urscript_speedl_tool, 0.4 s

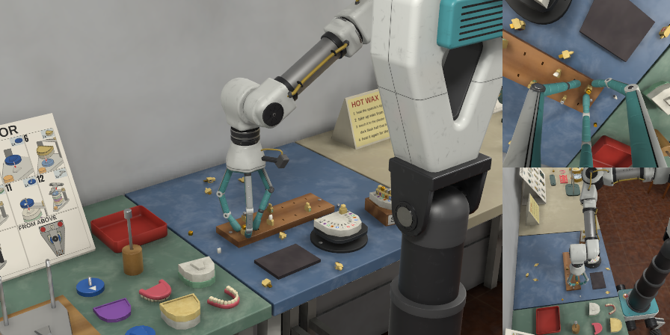R -18 840 1519, 0 100 0, -80 0 -60, 27, tips 0 -20 200, 17 10 199, -17 10 200. Base. Camera 869, 0 42 91, 100 1 0

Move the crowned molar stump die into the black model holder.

speedl(in_tool([0.000, 0.000, 0.000, 0.00, 0.00, 0.00]), a=5)
rq_move(239)
set_thumb([0.000, 0.023, 0.001])
set_index([-0.016, -0.010, 0.000])
set_middle([0.020, -0.012, 0.000])
set_base([0.000, 0.000, 0.000])
